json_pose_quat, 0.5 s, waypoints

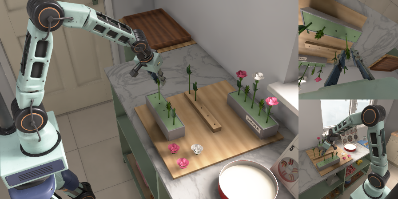R 566 127 208, 36 24 -90, -58 81 -2, 23. Base. Camera 157 -936 1042, 25 73 -64, 93 -36 -6
{"arm": {"position": [0.566, 0.127, 0.208], "rotation": [0.214, -0.299, 0.928, 0.058], "gripper": 0.023}, "base": [0.000, 0.000, 0.000]}

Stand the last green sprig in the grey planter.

{"arm": {"position": [0.568, 0.129, 0.184], "gripper": 0.020}}
